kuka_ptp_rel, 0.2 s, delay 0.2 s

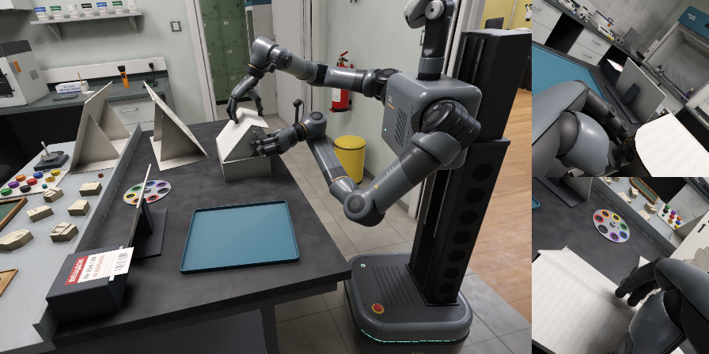R joints 80 56 -50 103 75 -89 47, 612 -92 181, -11 -3 -99, 96 26 -12, 73, tips 17 2 123, 28 91 125, 6 91 124, -17 91 121. L joints 39 12 -55 104 -43 -109 154, 581 25 120, 97 -12 -23, -13 -99 0, 0, tips 17 -39 123, 24 -55 124, 6 -54 124, -14 -43 56. Torso joints 513. Base. Camera 498 936 500, 6 -87 -48, -100 -2 -8

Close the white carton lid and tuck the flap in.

R: PTP_REL {A1 -0.10, A2 -0.03, A3 0.11, A4 0.02, A5 -0.06, A6 -0.05, A7 -0.02}
R: GRIP(72.3)
L: GRIP(2.5)
L: SET_thumb({thumb_x -1.5, thumb_y 12.0, thumb_z 3.4})
L: SET_index({index_x 1.0, index_y -8.6, index_z 2.5})
L: SET_middle({middle_x 0.0, middle_y -5.4, middle_z 1.5})
